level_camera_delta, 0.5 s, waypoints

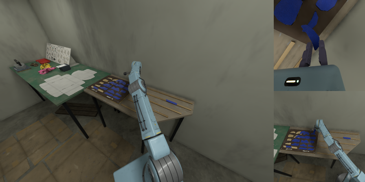R -50 506 870, -25 89 38, -40 -45 80, 19. Head -26 38. Camera 620, 0 62 79, 100 0 0

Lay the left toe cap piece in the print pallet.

R470534511471571563497
